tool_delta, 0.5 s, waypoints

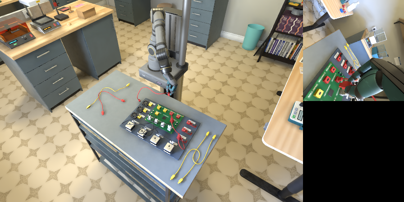R 65 741 749, -24 94 -23, 67 -1 -74, 2, tips 11 30 105, 15 50 106, 6 38 53. Base. Camera 1758, -4 73 68, 100 5 0

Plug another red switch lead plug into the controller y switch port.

R512585545486475478498t505522491i502478490m500500500 B500500500
